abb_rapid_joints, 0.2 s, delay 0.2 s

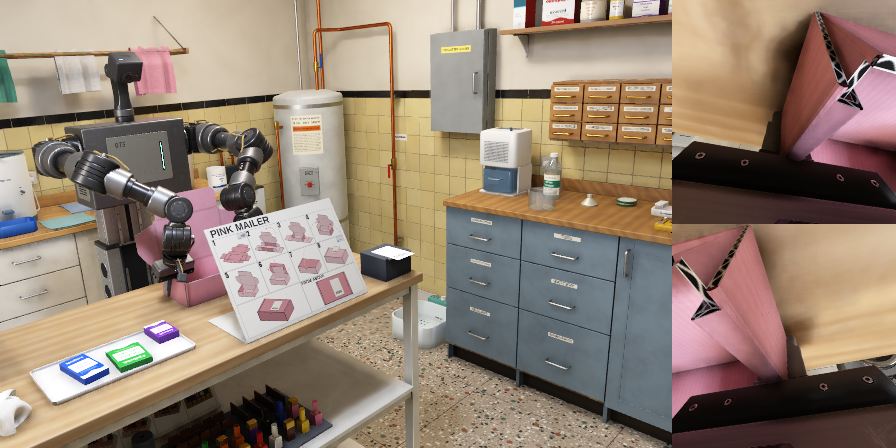R joints 91 4 -125 71 -68 37 -25, 482 -118 22, -45 1 -89, -1 -100 0, 9. L joints 91 2 -127 68 -68 39 -27, 489 117 21, -45 1 -89, -1 -100 0, 10. Torso joints 783. Base. Camera 1968 -768 643, -72 64 -28, 68 73 -5
T_ROB_R: MoveAbsJ [91.2,4.1,-125.4,70.6,-67.6,37.5,-24.7], vmax, fine, tool0;
T_ROB_R: g_MoveTo 9.3;
T_ROB_L: MoveAbsJ [91.2,2.3,-126.9,67.7,-68.0,38.8,-26.8], vmax, fine, tool0;
T_ROB_L: g_MoveTo 9.7;
Set_torso [783.2];
Set_base [0.0,0.0,0.0];

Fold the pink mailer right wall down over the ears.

T_ROB_R: MoveAbsJ [90.4,2.9,-126.9,68.0,-68.2,40.1,-26.7], vmax, fine, tool0;
T_ROB_R: g_MoveTo 8.3;
T_ROB_L: MoveAbsJ [88.8,-0.1,-129.7,62.2,-67.9,42.7,-30.0], vmax, fine, tool0;
T_ROB_L: g_MoveTo 8.7;
Set_torso [781.1];
